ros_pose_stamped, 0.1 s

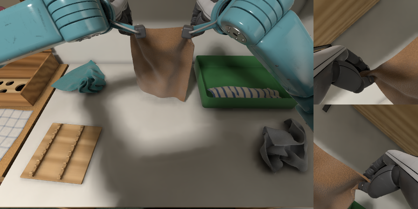R 594 -106 313, 50 11 -86, 87 0 50, 0, tips 15 43 122, 18 59 126, 4 54 124. L 596 83 313, 49 -10 -86, -87 0 -50, 0, tips 18 -44 122, 21 -58 125, 4 -57 124. Base. Head 0 52. Camera 166 0 518, 62 0 -78, 0 -100 0
right_pose: {position: {x: 0.5942, y: -0.1058, z: 0.3133}, orientation: {x: 0.673, y: 0.692, z: 0.219, w: 0.145}}
right_gripper: {position: 0.0000}
right_thumb: {thumb_x: 0.0147, thumb_y: 0.0430, thumb_z: 0.1223}
right_index: {index_x: 0.0180, index_y: 0.0586, index_z: 0.1255}
right_middle: {middle_x: 0.0043, middle_y: 0.0543, middle_z: 0.1235}
left_pose: {position: {x: 0.5959, y: 0.0827, z: 0.3129}, orientation: {x: -0.673, y: 0.692, z: -0.216, w: 0.148}}
left_gripper: {position: 0.0000}
left_thumb: {thumb_x: 0.0178, thumb_y: -0.0442, thumb_z: 0.1221}
left_index: {index_x: 0.0214, index_y: -0.0577, index_z: 0.1249}
left_middle: {middle_x: 0.0044, middle_y: -0.0569, middle_z: 0.1239}
base: {forward: 0.0000, left: 0.0000, turn_left: 0.000}
head: {pan: 0.000, tilt: 0.901}

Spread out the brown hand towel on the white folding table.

right_pose: {position: {x: 0.6192, y: -0.1058, z: 0.3143}, orientation: {x: 0.672, y: 0.691, z: 0.221, w: 0.146}}
right_thumb: {thumb_x: 0.0177, thumb_y: 0.0617, thumb_z: 0.1141}
right_index: {index_x: 0.0194, index_y: 0.0396, index_z: 0.1177}
right_middle: {middle_x: 0.0043, middle_y: 0.0499, middle_z: 0.1213}
left_pose: {position: {x: 0.6210, y: 0.0827, z: 0.3150}, orientation: {x: -0.672, y: 0.692, z: -0.218, w: 0.148}}
left_thumb: {thumb_x: 0.0179, thumb_y: -0.0625, thumb_z: 0.1130}
left_index: {index_x: 0.0201, index_y: -0.0419, index_z: 0.1180}
left_middle: {middle_x: 0.0041, middle_y: -0.0522, middle_z: 0.1214}
base: {forward: 0.0001, left: -0.0002, turn_left: 0.000}
